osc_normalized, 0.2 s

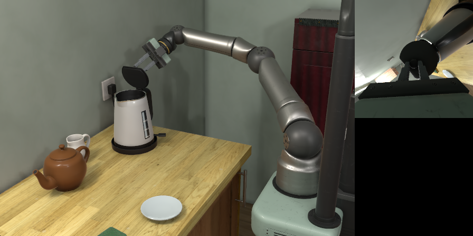R 693 -106 298, 32 84 -43, -55 -20 -81, 22. Base. Camera -196 1229 771, 44 -81 -39, -88 -47 -3

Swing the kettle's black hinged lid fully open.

[-0.001, -0.059, -0.005, 0.194, -0.004, 0.002, 1.00, 0.000, 0.000, 0.000]
